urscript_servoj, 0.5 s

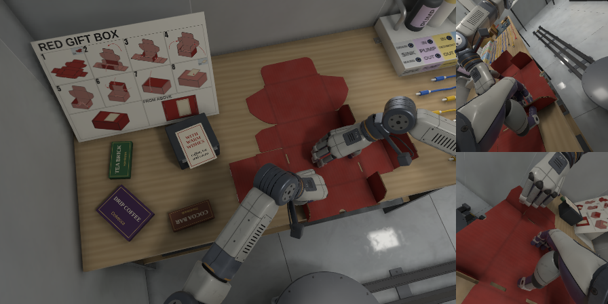R joints 48 29 -64 86 81 -63 -49, 510 -36 16, 1 1 -100, -2 100 1, 81, tips 16 -2 124, 21 92 125, 4 95 125, -13 95 121, -28 95 107. L joints 27 38 -44 112 70 -74 -40, 412 89 41, 0 0 -100, -2 100 0, 0, tips 18 -35 107, 19 -52 108, 6 -43 74, -10 -40 66, -21 -39 60. Torso joints 677. Base. Camera 251 338 921, 36 -9 -93, -23 -97 0
servoj([0.8393, 0.4988, -1.1084, 1.4997, 1.4192, -1.1040, -0.8594]) # right
rq_move(41) # right
set_thumb([0.016, -0.002, 0.124]) # right
set_index([0.021, 0.092, 0.125]) # right
set_middle([0.004, 0.095, 0.125]) # right
set_ring([-0.013, 0.095, 0.121]) # right
set_little([-0.028, 0.095, 0.107]) # right
servoj([0.4794, 0.6647, -0.7722, 1.9586, 1.2255, -1.2860, -0.6990]) # left
rq_move(255) # left
set_thumb([0.018, -0.035, 0.107]) # left
set_index([0.019, -0.052, 0.108]) # left
set_middle([0.006, -0.043, 0.074]) # left
set_ring([-0.010, -0.040, 0.066]) # left
set_little([-0.021, -0.039, 0.060]) # left
set_torso([0.677])
set_base([0.000, 0.000, 0.0000])

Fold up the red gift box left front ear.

servoj([0.8274, 0.4880, -1.1201, 1.4640, 1.4147, -1.0993, -0.8808]) # right
rq_move(45) # right
set_thumb([0.015, 0.000, 0.124]) # right
set_index([0.021, 0.093, 0.125]) # right
set_middle([0.004, 0.094, 0.125]) # right
set_little([-0.028, 0.096, 0.106]) # right
servoj([0.5739, 0.6012, -0.7688, 1.7929, 1.3370, -1.3706, -0.7380]) # left
set_thumb([0.020, -0.055, 0.095]) # left
set_index([0.023, -0.035, 0.095]) # left
set_middle([0.006, -0.044, 0.069]) # left
set_ring([-0.010, -0.040, 0.060]) # left
set_little([-0.020, -0.039, 0.055]) # left
set_torso([0.676])
set_base([0.000, 0.000, -0.0005])
